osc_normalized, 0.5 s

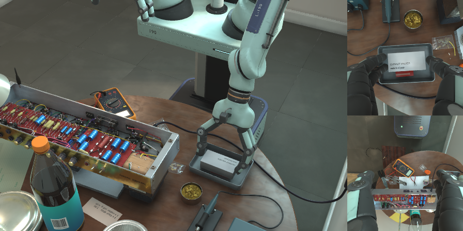R 528 -66 358, 0 0 -100, 0 100 0, 152, tips 0 -92 177, 15 90 178, -15 90 178. L 667 336 49, 43 0 -90, 0 -100 0, 99, tips 0 65 177, 15 -56 178, -15 -57 178. Camera 1426 608 949, -64 -36 -68, -48 88 -1

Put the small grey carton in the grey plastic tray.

[0.000, 0.000, 0.000, 0.000, 0.000, 0.000, -1.00, 0.000, 0.000, 0.000, 0.000, 0.000, 0.000, 0.000, 0.000, 0.000, -0.116, -0.001, 0.447, 0.000, 0.000, 0.000, -0.39, 0.000, -0.006, 0.000, 0.000, -0.033, 0.000, 0.000, -0.034, 0.000]
